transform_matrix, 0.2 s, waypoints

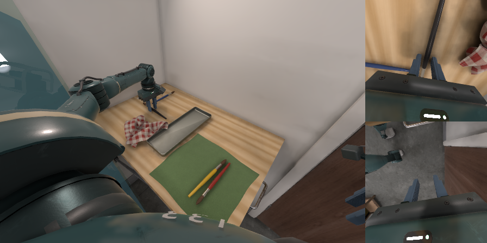R 427 -196 936, 0 -1 -100, 100 -2 0, 36. L 496 578 838, 0 0 -100, -99 11 0, 25. Base. Head 38 42. Camera 95 52 1310, 59 46 -67, 62 -79 0
right matrix: 0.018 1.000 0.000 0.427 1.000 -0.018 -0.006 -0.196 -0.006 0.000 -1.000 0.936; gripper: 0.036
left matrix: -0.105 -0.994 0.000 0.496 -0.994 0.105 0.002 0.578 -0.002 0.000 -1.000 0.838; gripper: 0.025
base: 0.000 0.000 0.000
head: 0.664 0.731

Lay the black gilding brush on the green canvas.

left matrix: -0.105 -0.994 0.000 0.496 -0.994 0.105 0.002 0.578 -0.002 0.000 -1.000 0.835
base: 0.000 0.000 -0.001
